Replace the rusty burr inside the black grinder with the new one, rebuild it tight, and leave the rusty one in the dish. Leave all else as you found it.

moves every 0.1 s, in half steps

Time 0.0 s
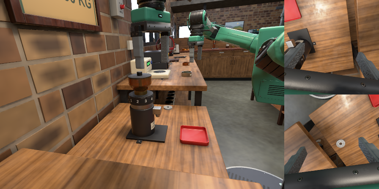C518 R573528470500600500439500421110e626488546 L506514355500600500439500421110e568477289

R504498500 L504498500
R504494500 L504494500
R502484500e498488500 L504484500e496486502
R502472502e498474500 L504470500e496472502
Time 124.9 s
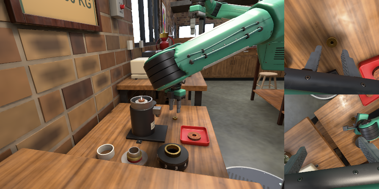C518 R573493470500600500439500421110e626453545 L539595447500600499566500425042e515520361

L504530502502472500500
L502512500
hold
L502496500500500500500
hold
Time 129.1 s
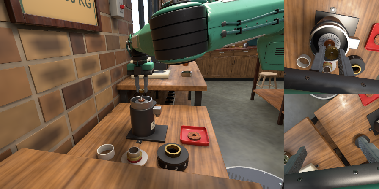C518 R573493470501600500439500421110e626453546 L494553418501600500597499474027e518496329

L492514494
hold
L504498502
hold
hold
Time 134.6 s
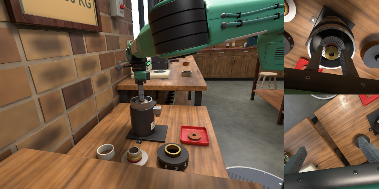C518 R573493470501600500439500421110e626453546 L494560418500600500480500598038e517494329

L502498500500386500500e498504506
L502498500500388500500
L504498500500386500500
L504498500500388500500e498500504
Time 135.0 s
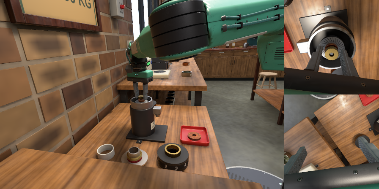C518 R573493470501600500439500421110e626453546 L494561418500600500412500547038e517495329

L502496500500386500500
L502496500500386500500
L504498500502386498500
L504498500502386500500e500504502
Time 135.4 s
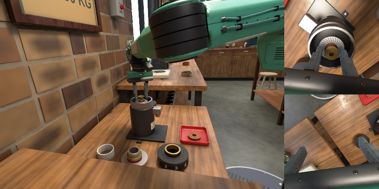C518 R573493470501600500439500421110e626453546 L494560418500600500407500463038e518496329

L502498500500386500500
L502496502500386500500
L502498500500386500500e498504506
L504498500500388500500
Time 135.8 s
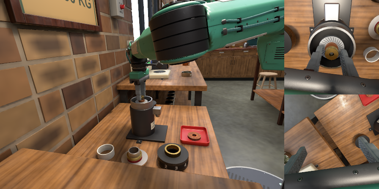C518 R573493470501600500439500421110e626453546 L494560418500600500468500405038e518496329

L504498500502386500500
L504498500502388500500
L502498500500386500500e498502504
L502498500500386498500
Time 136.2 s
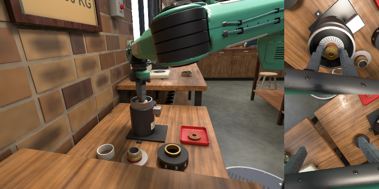C518 R573493470501600500439500421110e626453546 L494561418500600500552500415038e518497329

L502496500500386498500
L502498500500386500500
L504498500500394500500e498502506
L504498500500436500500
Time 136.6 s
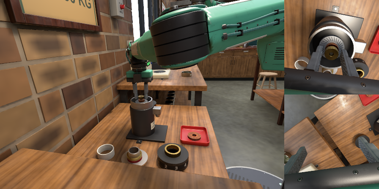C518 R573493470501600500439500421110e626453546 L494561418500600500599500484038e518498329

L502496500500480502500
L502498500500496502500
hold
hold
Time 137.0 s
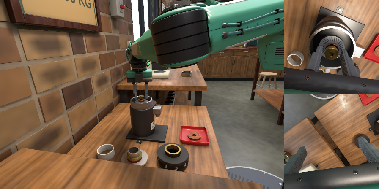C518 R573493470501600500439500421110e626453546 L494561418500600500600500493038e518498329

L504496500500500500462
hold
L502498502
hold
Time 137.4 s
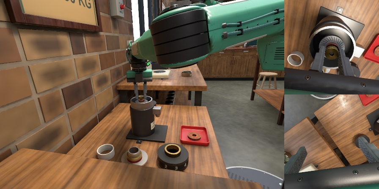C518 R573493470501600500439500421110e626453546 L494561418500600500600500493027e518498329

L504498502500510500500
L504498502500550500500
L504498500500590500500
L504498500500610500500
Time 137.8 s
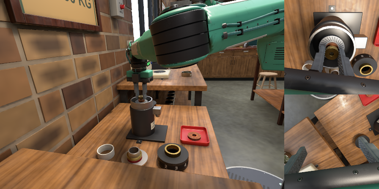C518 R573493470501600500439500421110e626453546 L494561418500600500586500448027e518498329

L504498500500614500500e496490506
L504498500500614500500
L504498500500612502500
L504498500500614502500
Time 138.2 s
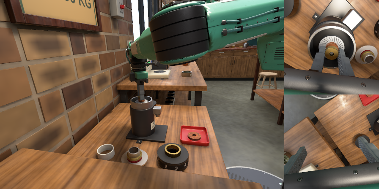C518 R573493470501600500439500421110e626453546 L493561418500600500516500401027e518497329

L504498500500614500500
L504498500500614500500
L504498500500614502500e496490506
L504498500500614502500
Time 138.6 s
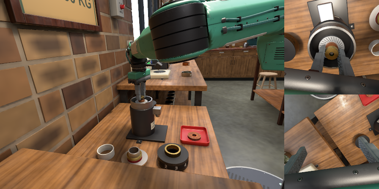C518 R573493470501600500439500421110e626453546 L493561418500600501434500425027e518496329

L504498498498614500500
L504498498498612500500
L504498498498612502500
L504498498500614502500
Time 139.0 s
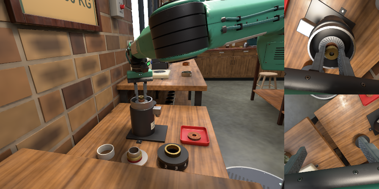C518 R573493470501600500439500421110e626453546 L494561418500600500400500502027e517495329

L504498498500616502500e498492502
L504498498500614502500
L502498498498612502500
L502498498500612502500
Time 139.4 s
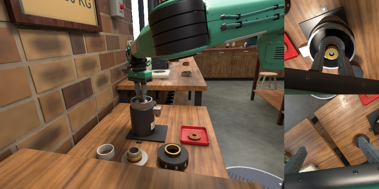C518 R573493470501600500439500421110e626453546 L494561418501600500437500578027e517494329

L502498498500614502500
L502498498500614502500e498494502
L502498500500614502500
L502498500500614502500
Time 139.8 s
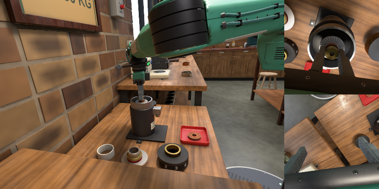C518 R573493470501600500439500421110e626453546 L494561418500600500519500598027e517494329

L502498500500604502500
L502498500500566502500
hold
hold
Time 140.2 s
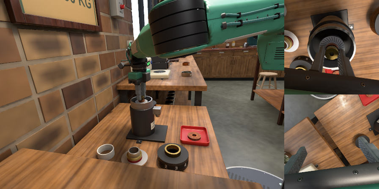C518 R573493470500600500439500421110e626453546 L494561418500600500556500583027e517494329

L502498500500500500500
hold
hold
L502498500500500500511
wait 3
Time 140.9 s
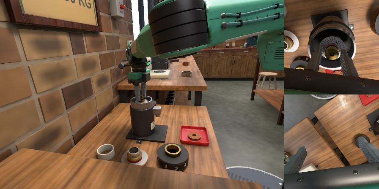C518 R573493470501600500439500421110e626453546 L494561418500600500556500583038e517494329

L504496500500492500500e498494502
L504496500500452500500e498494502
L502496502500408500500
L502498502500390500500
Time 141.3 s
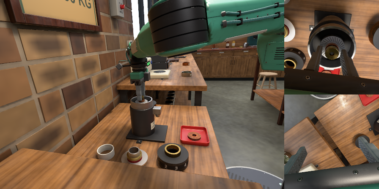C518 R573493470501600500439500421110e626453546 L494561418500600500523500597038e517493329

L502498500500386500500
L504498500500386500500e498502506
L504498500500388500500
L502496500500388500500
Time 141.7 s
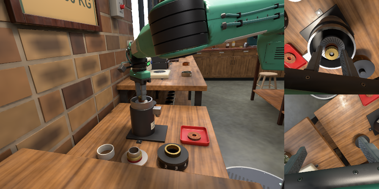C518 R573493470500600500439500421110e626453546 L494561418500600500441500580038e517494329

L502498500500386500500
L504498500500386500500e498500504
L504498500500386500500
L502496500500388500500
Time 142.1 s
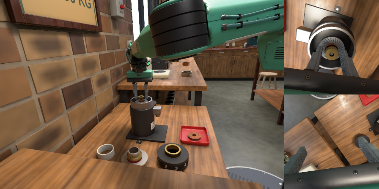C518 R573493470501600500439500421110e626453546 L494561418500600500400500505038e517495329

L504498500500388498500
L504498500500388500500
L502498500500386500500e498500504
L502498502502386500500
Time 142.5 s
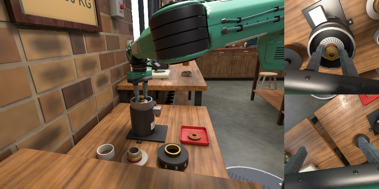C518 R573493470501600500439500421110e626453546 L494561418500600500432500427038e517496329

L502496502502388500500
L504498500500388500500
L502498500500386500500e498500504
L502498500500386500500
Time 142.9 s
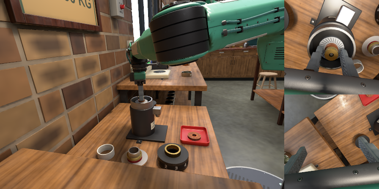C518 R573493470501600500439500421110e626453546 L494561418500600500511500401038e518497329

L502496500500386500500
L504498500500386500500
L502498500502386500500
L504498500502388500500e500504502
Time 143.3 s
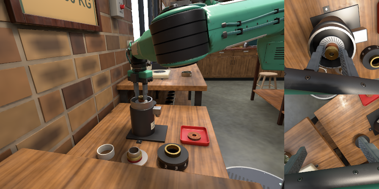C518 R573493470501600500439500421110e626453546 L494561418500600500583500445038e518498329

L504498500500394500500
L502496500500434500500
hold
hold
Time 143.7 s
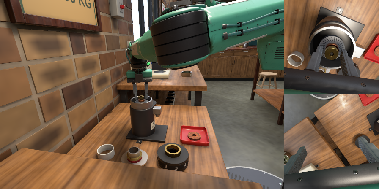C518 R573493470501600500439500421110e626453546 L494561418500600500600500493038e518498329

hold
L504498500500500500462
hold
hold
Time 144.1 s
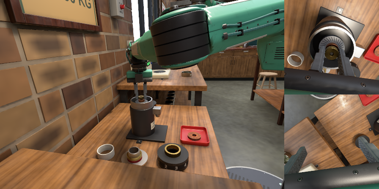C518 R573493470501600500439500421110e626453546 L494561418500600500600500493027e518498329

hold
L504498500500526500500
L504498500500572500500
L504498500500604500500e496492506
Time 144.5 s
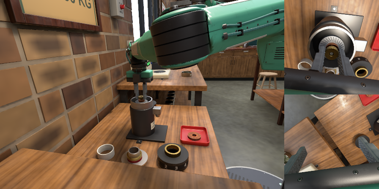C518 R573493470501600500439500421110e626453546 L494561418500600500591500458027e518498329

L504498500500612500500
L504498500500614502500
L504498500500614502500
L504498500500614502500
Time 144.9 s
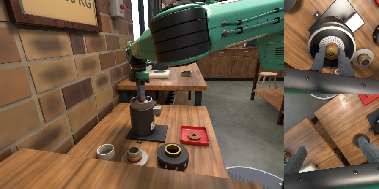C518 R573493470501600500439500421110e626453546 L494561418500600500526500404027e518497329

L504498500500614500500e496494508
L504498500500614500500
L504498500500614502500
L504498500500614502500
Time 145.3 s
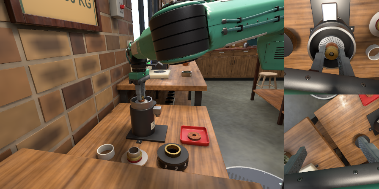C518 R573493470501600500439500421110e626453546 L494561418500600501443500418027e518496329

L504498500498614500500e496494506
L504498500498614500500
L504498500498616502500
L504498498500614502500
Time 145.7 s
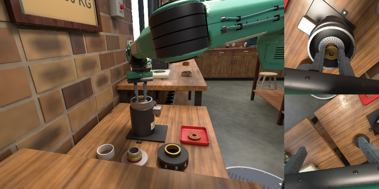C518 R573493470501600500439500421110e626453546 L494561418500600500400500491027e517495329

L504498498500612502500e498494502
L504498498500614502500
L504498500500614502500
L502498500500612502500
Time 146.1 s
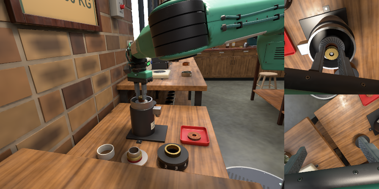C518 R573493470501600500439500421110e626453546 L494561418501600500429500570027e517495329

L502498500500612502500e498496502
L502498500500614502500
L502498500500614502500
L502498500500614502500e498494502
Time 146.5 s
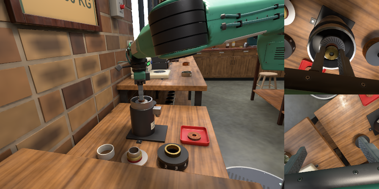C518 R573493470500600500439500421110e626453546 L494561418500600500509500600027e517494330

L502498500500612502500
L502498500500588502500
L502498500500540500500
L502498500500510500500
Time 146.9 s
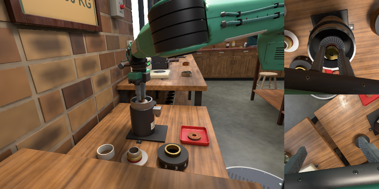C518 R573493470500600500439500421110e626453546 L494561418500600500556500583027e517493330

hold
hold
L502498500500500500511
hold
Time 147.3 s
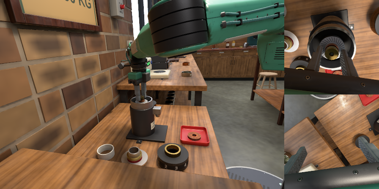C518 R573493470501600500439500421110e626453546 L494561418500600500556500583038e517493330

hold
hold
L504496500500474502500
L504496500500428500500
L504498500502398500500e498500506
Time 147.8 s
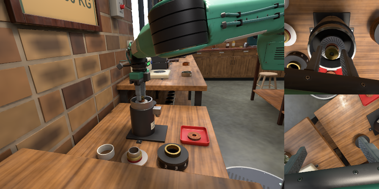C518 R573493470501600500439500421110e626453546 L494561418500600500533500594038e517494329

L504500500500388500500
L502498500500386500500
L502498502500386500500
L504498500500386500500e498504506
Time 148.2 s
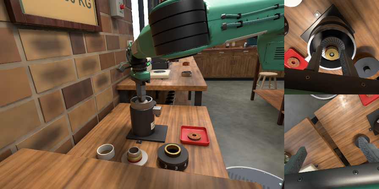C518 R573493470501600500439500421110e626453546 L494561418500600500450500587038e517494329

L504496500500386500500
L502496500500386500500
L502498500500386500500e498500504
L502498500500386500500
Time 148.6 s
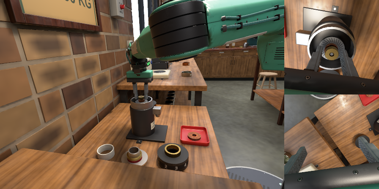C518 R573493470501600500439500421110e626453546 L494561418500600500401500516038e517495329

L504498500502388500500
L504498500502386500500
L502498500500386498500
L502498500500386498500e498504506
